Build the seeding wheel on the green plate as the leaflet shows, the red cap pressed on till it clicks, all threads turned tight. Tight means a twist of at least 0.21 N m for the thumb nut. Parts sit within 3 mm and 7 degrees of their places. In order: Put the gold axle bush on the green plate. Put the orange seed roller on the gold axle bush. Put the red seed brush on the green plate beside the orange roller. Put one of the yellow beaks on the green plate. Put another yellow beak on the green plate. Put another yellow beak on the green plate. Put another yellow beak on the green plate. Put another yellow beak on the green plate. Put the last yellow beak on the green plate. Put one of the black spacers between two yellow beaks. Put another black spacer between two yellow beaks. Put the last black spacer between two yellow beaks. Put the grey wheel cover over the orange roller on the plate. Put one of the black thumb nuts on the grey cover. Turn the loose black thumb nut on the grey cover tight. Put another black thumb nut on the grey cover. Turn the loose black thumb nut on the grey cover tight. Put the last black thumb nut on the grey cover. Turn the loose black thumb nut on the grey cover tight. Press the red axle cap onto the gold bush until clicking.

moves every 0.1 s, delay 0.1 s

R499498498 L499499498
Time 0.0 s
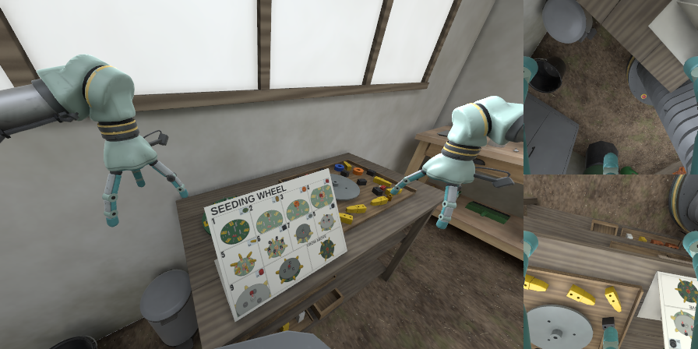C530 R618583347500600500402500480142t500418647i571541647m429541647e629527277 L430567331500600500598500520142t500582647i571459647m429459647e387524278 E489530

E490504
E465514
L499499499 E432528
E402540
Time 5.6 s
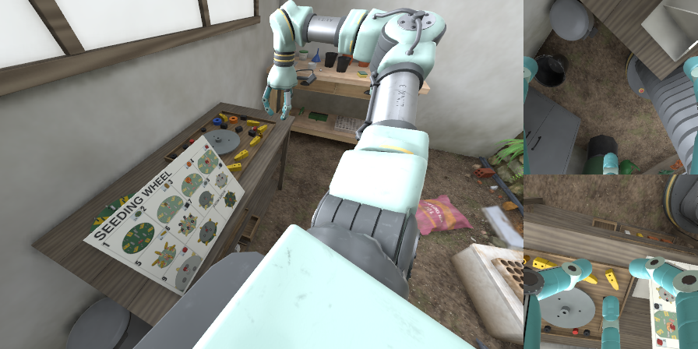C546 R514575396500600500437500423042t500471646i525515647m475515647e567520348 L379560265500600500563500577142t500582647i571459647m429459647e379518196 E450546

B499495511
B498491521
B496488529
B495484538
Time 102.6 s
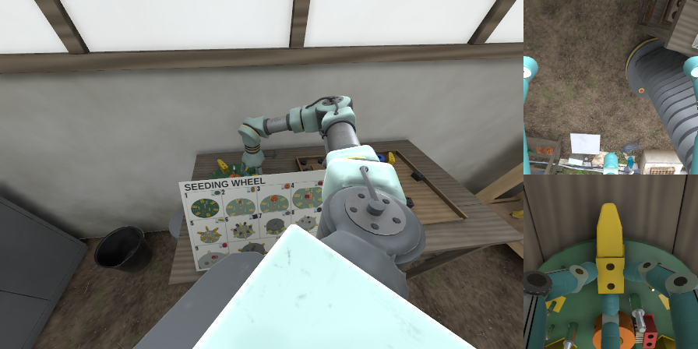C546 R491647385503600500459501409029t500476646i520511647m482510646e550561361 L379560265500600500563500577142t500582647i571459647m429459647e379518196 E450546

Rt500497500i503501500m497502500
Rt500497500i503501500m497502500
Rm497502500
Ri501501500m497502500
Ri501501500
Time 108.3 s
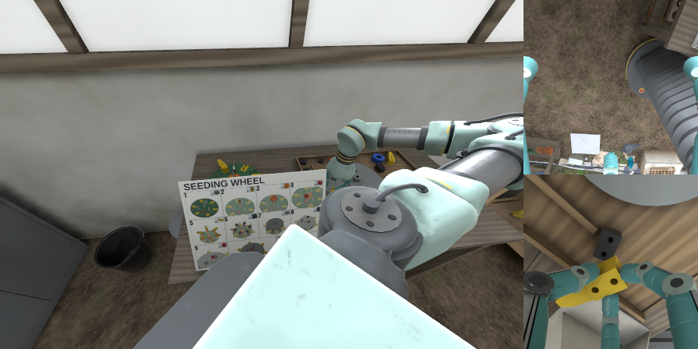C546 R563632357500600500536500407026t500478647i516510646m481511646e614548310 L379560265500600500563500577142t500582647i571459647m429459647e379518197 E450546

R421491529501494500500e453513569
R419492526500494501500e448514566
R418492522500494501500
R417492518500494501500
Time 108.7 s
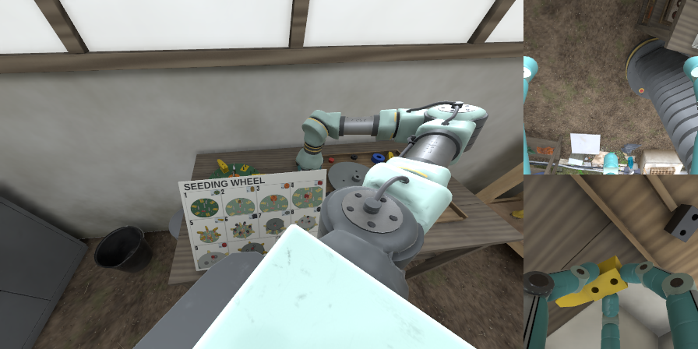C546 R535630367500600500542500409026t500478647i516510646m481511646e596554336 L379560265500600500563500577142t500582647i571459647m429459647e379518196 E450546

R417492514501495500500
R417491512501495500500
R416492510501495500500
R416492509500494501500
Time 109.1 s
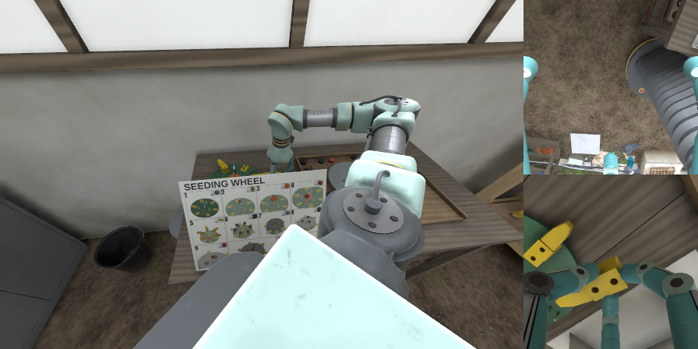C546 R508628372500600501548500412026t500478647i516510646m481511646e575557352 L379560265500600500563500577142t500582647i571459647m429459647e379518196 E450546

R416492508500494501500
R416492508500494501500
R416492508501494500500t500507497i496496498e415501522
R416493508501494500500
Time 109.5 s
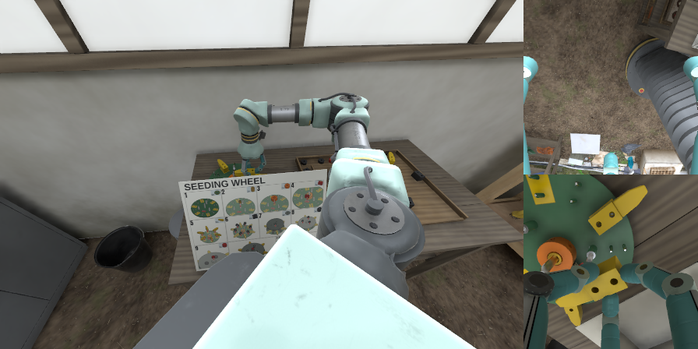C546 R482626375500600500553500415026t500478647i516509646m481511646e551559361 L379560265500600500563500577142t500582647i571459647m429459647e380518196 E450546

R417495508501494500500
R420501508501495501500
R425508507501495501500
R439521505
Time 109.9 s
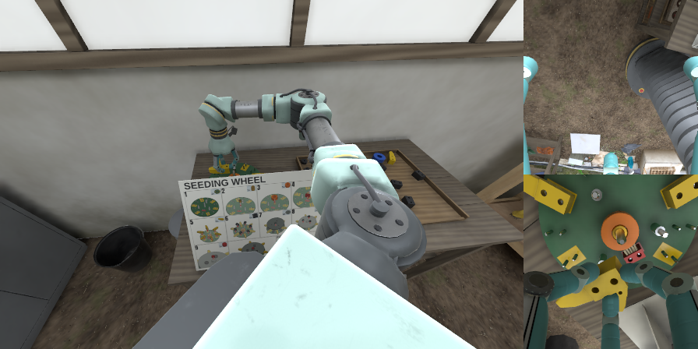C546 R456625377500600500558500419025t500479646i516509646m481511646e525559362 L379559265500600500563500577142t500582647i571459647m429459647e380517196 E450546

R455531504501497500500
R474534502
R488531501
R497520500
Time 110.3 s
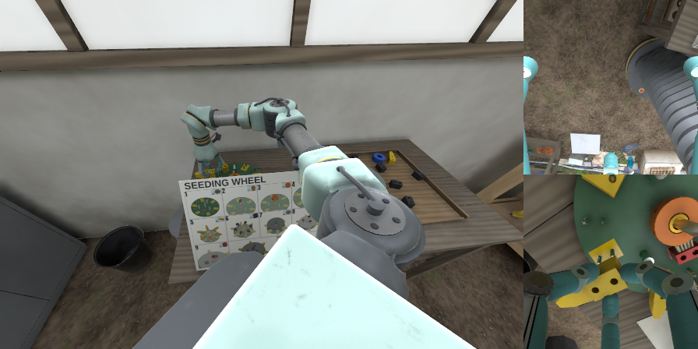C546 R445634379500600501560500420025t500479646i516509646m481511646e514563360 L379559265500600500563500577142t500582647i571459647m429459647e380517196 E450546

R500510499500500501500i496497498m507494496
hold
hold
Rt500506497i498498499m505494497
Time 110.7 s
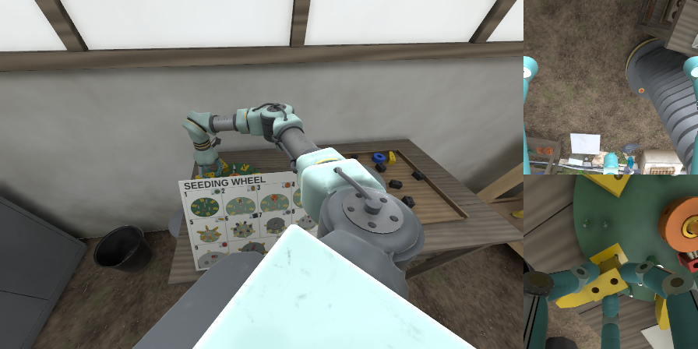C546 R444638379500600501560501420025t500479646i517509646m481511646e512566360 L379559265500600500563500577142t500582647i571459647m429459647e380517196 E450546

Rt500505498i499499499m504495498
R502499499
R503500499
R505501499501499501500
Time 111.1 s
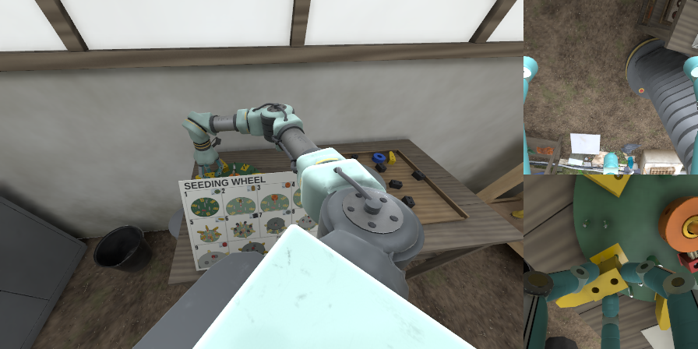C546 R444638379500600501560501420026t500478646i517510646m481511646e512566360 L379559265500600500563500577142t500582647i571459647m429459647e380517196 E450546

R504504499
R503508499
R501512498
R501514498
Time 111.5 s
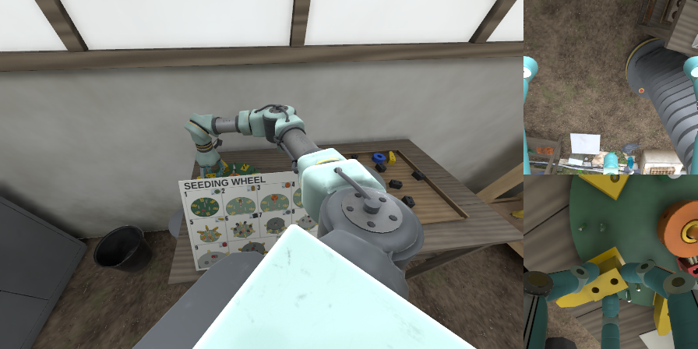C546 R445641379499600501561502421026t500478646i517510646m481511646e513568360 L379559265500600500563500577142t500582647i571459647m429459647e380517196 E450546

R501513498
R501511499
hold
hold
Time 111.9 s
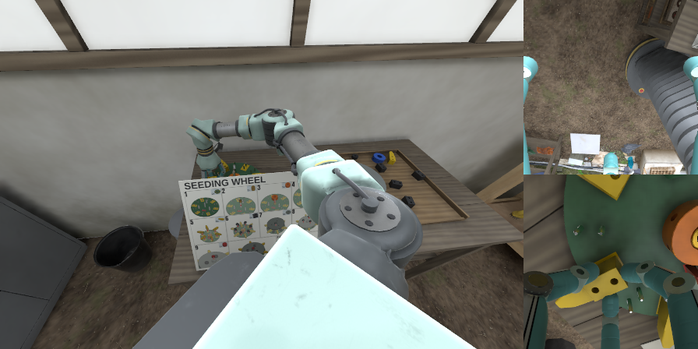C546 R445645379499600501561502421026t500478646i517510646m481511646e513570359 L379559265500600500563500577142t500582647i571459647m429459647e380517196 E450546

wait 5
R501500499
hold
hold
Rt500503499i499499500m502498499
R501499499t500499500i500500501m501500500
Rt500498500i501501500m499501500
Rt500497500i503502500m497501500
Rt500497500i503502499m496501500
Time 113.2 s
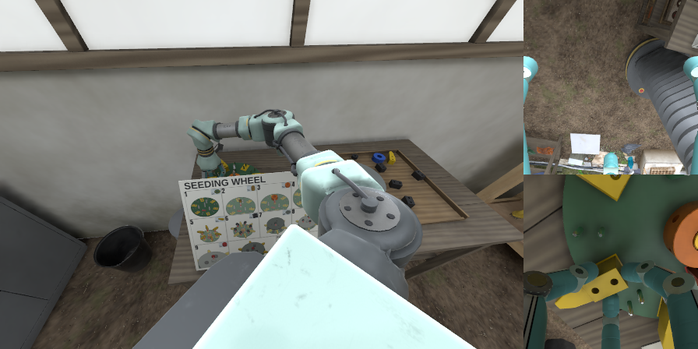C546 R445645379499600501561502421029t500477646i518510647m480512646e513570359 L379559265500600500563500577142t500582647i571459647m429459647e380517196 E450546

Rm497501500
Rt500498500i503502500m499501500
hold
Ri502501500
Ri502501500
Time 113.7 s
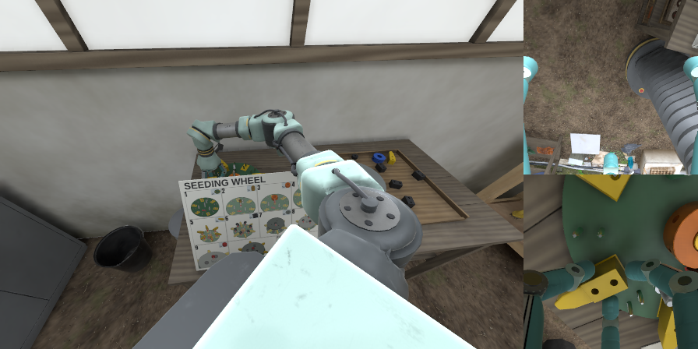C546 R445646379499600501561502421036t500473646i522513646m477513646e513570359 L379559265500600500563500577142t500582647i571459647m429459647e380517196 E450546

R502488498
R503471498
R515457497500501500500t500496500i504502500m496502500
R534450495
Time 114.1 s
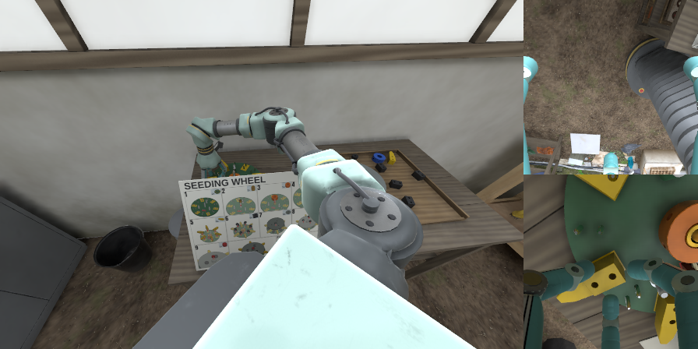C546 R446639379499600501561502421038t500473646i524514646m477513646e515567360 L379559265500600500563500577142t500582647i571459647m429459647e380517196 E450546

R556456492500502499500
R572468490
R581482488500502499500t500499500
R585493488499502500500
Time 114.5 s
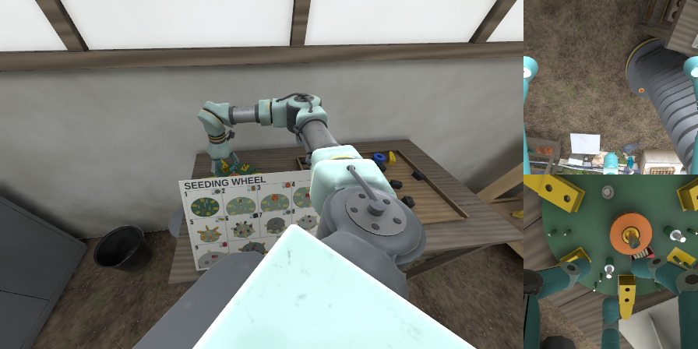C546 R466628377499600502559502420045t500469646i527515646m473515646e536560363 L379559265500600500563500577142t500582647i571459647m429459647e380517196 E450546

R586499487499503500500
R586502487
R586503487499502499500
R586503487500502499500
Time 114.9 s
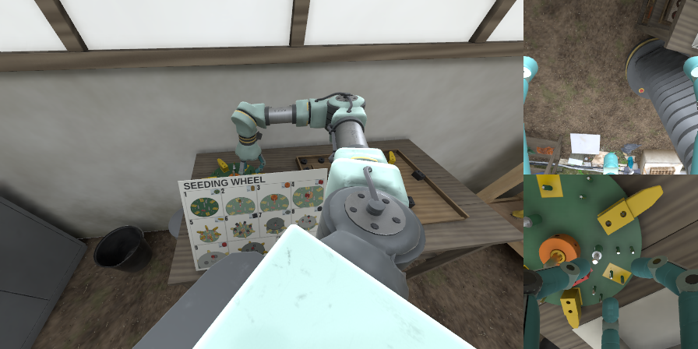C546 R493628373499600501557502418046t500469646i527515646m473515646e562559358 L379559265500600500563500577142t500582647i571459647m429459647e380517196 E450546

R586504487500502499500
R586504487500503500500
R586504486
R586504485499503500500
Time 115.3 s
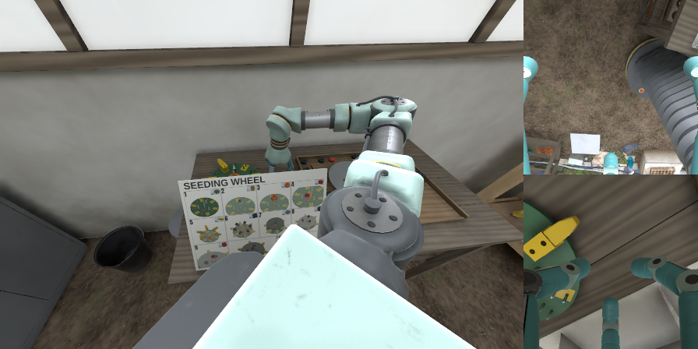C546 R520630370499600502555502417046t500469646i527515646m473515646e585556345 L379559265500600500563500577142t500582647i571459647m429459647e380517196 E450546

R586503483
R585503481500502499500
R585503479500502499500e546483443
R584504477500502499500e542484440
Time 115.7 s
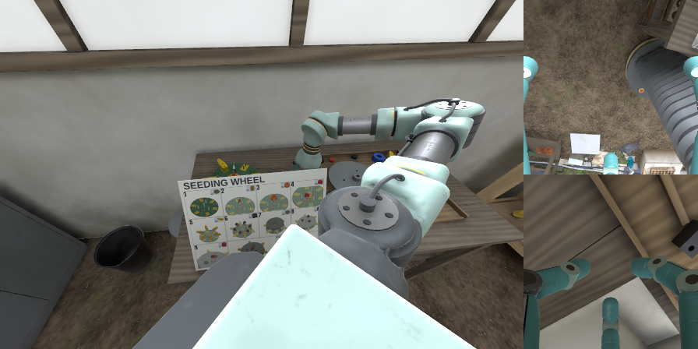C546 R547632366500600501553501415046t500469646i527515646m473515646e603550328 L379559265500600500563500577142t500582647i571459647m429459647e379517197 E450546

R583504475500503500500e537486439
R583504474500503500500e531486440
R583503473e526487441
R583504472500502500500e521487443
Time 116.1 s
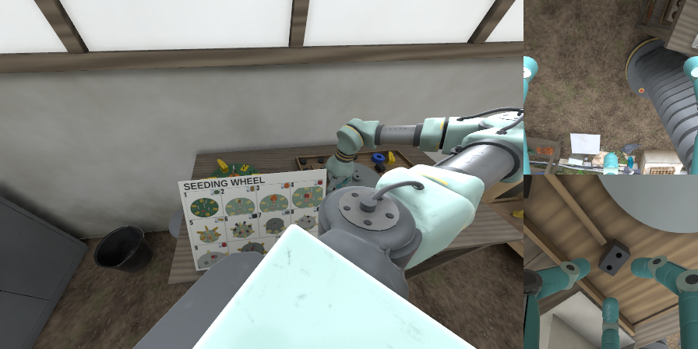C546 R574635359499600501551501414046t500469646i527515646m473515646e615546308 L379560265500600500563500577142t500582647i571459647m429459647e379518197 E450546

R583504472500502499500e517490446
R583504471500503499500e513494451
R583504471e510497456
R582504471500502500500e508499459
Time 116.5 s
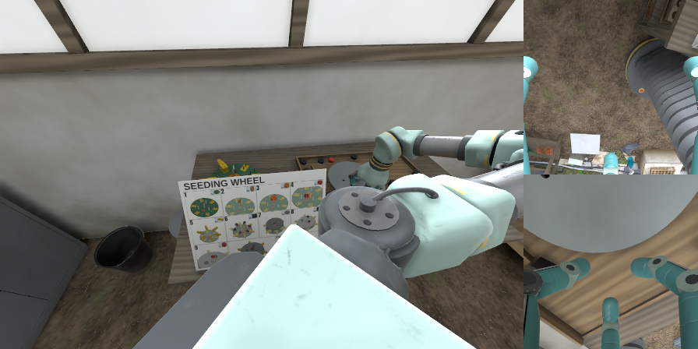C546 R600636350500600501549501413046t500469646i527515646m473515646e620544291 L379560265500600500563500577142t500582647i571459647m429459647e379518197 E450546

R582505472500502500500e506503465
R581506472500502500500e504504472
R575508473500502499500e503508479
R566512476500502499500e503514487
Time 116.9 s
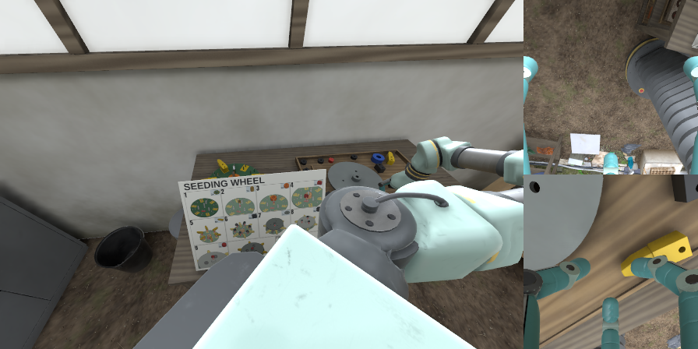C546 R626639342499600500546500411046t500469646i527515646m473515646e621545281 L378560265500600500563500577142t500582647i571459647m429459647e379518197 E450546

R549516482
R530522489
R513521495
R504514498
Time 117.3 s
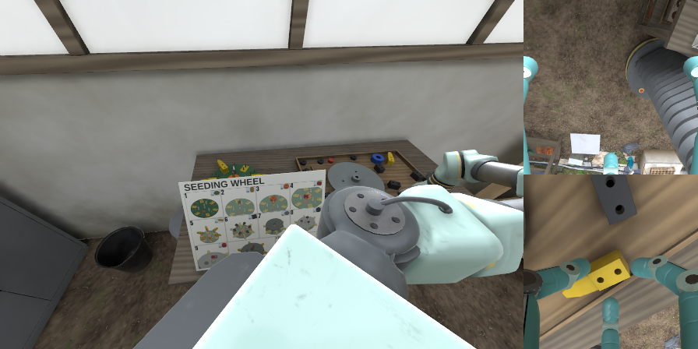C546 R638645339500600500545500411046t500469646i527515646m473515646e622550279 L378561265500600500563500577142t500582647i571459647m429459647e378519197 E450546

hold
hold
hold
hold
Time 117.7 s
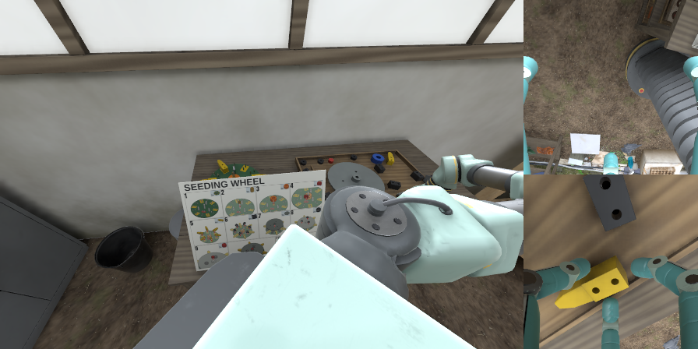C546 R638648338500600500546500411046t500469646i527515646m473515646e622552280 L378561265500600500563500577142t500582647i571459647m429459647e379519197 E450546

hold
R499498499500501500500
Rt500504500i497499500m503499500
Rt500505500i496498500m504498500
R499498499
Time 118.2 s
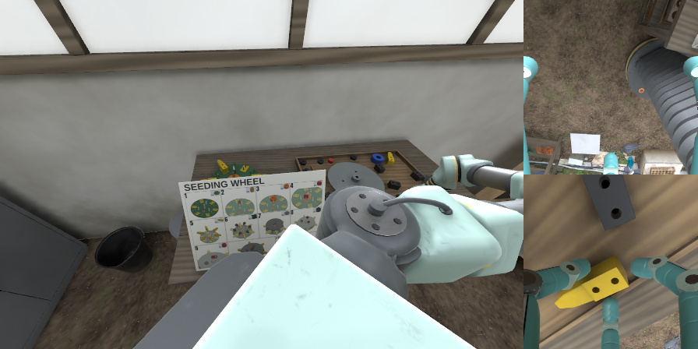C546 R638648338500600500545500411043t500471646i526515646m474515646e622552280 L378561265500600500563500577142t500582647i571459647m429459647e378519197 E450546

Rt500505500i497498500m504498500
Rt500505500i497498500m504498500
Ri497498500
Rt500505500i497498500m504498500
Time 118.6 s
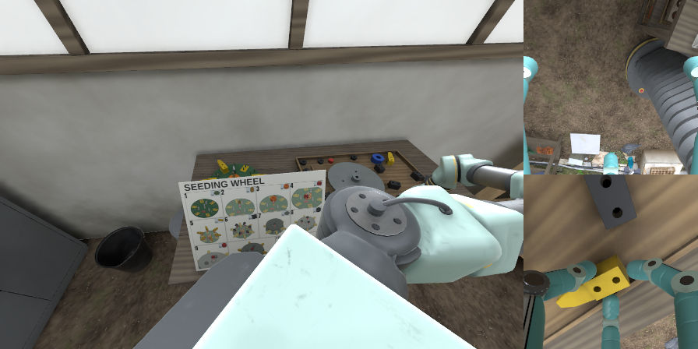C546 R638648338500600500545500411032t500477646i522513646m479512646e622552280 L378561265500600500563500577142t500582647i571459647m429459647e379519197 E450546

Rt500502500i497498500m504498500
Rt500499500i497498500m499500500
Rt500502499i499500500m501498499
Rt500506498i495498498m506496497
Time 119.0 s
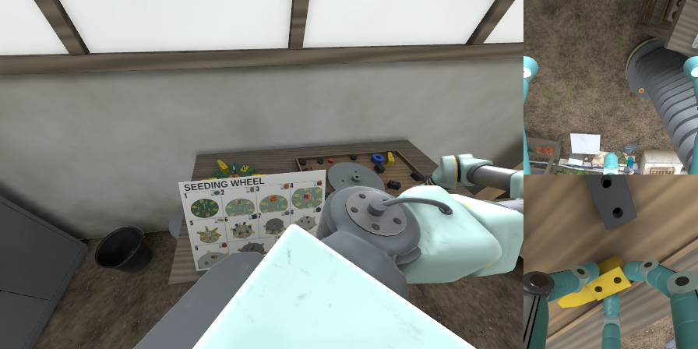C546 R638648338500600500545500411030t500477647i520511647m480512647e622552280 L378561265500600500563500577142t500582647i571459647m429459647e379519197 E450546

Rt500508498i495497498m508495497
R499496499t500505498i496497498m506496498
R495483501500502500500
R486469505500505500500
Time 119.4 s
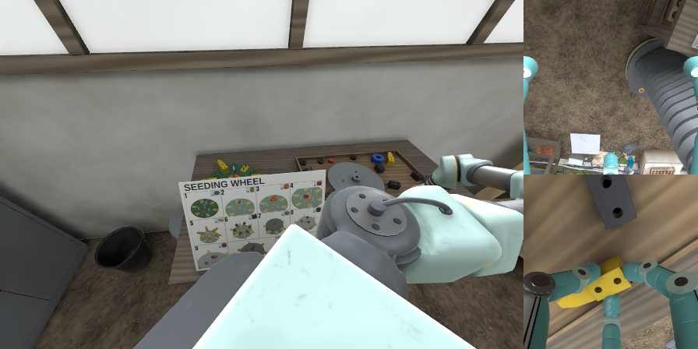C546 R638647338500600500545500411027t500480647i519511646m481512646e622551280 L378561265500600500563500577142t500582647i571459647m429459647e378519197 E450546

R466465514500512500500e498477505
R444470522500519500500e497482513
R428481529500524500500t500506498i495497498m507494497
R421489532500526500500i494497498
